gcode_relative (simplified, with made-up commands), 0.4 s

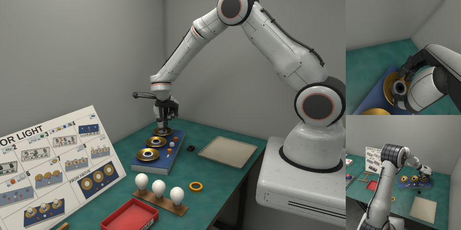R 678 -241 66, 0 0 -100, 33 -94 0, 45, tips 21 33 177, 33 99 178, 9 100 178, -14 57 93, -31 57 83. Base. Camera 151 775 594, 39 -84 -37, -91 -41 -1

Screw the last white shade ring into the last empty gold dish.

G91 G1 X-1.5 Y1.0 Z-3.4 A-0.1 B0.1 C27.9 S29.6
M100 (thumb) 0.1 8.7 -0.2
M100 (index) 0.8 -10.4 -0.1
M100 (middle) 0.0 -8.7 0.6
M100 (little) 0.0 -0.9 1.4
